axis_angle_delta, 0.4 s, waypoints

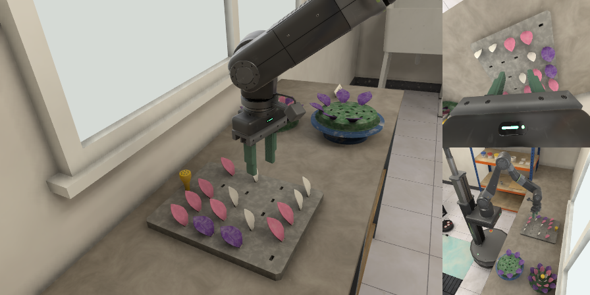R 550 25 162, 1 -1 -100, 29 96 -1, 48. Base. Camera 302 566 547, 46 -73 -50, -87 -49 -8

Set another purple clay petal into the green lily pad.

position: 1.9 9.7 -3.3; rotation: 0.06 0.08 1.00 14.1
base: 0.0 0.0 0.0
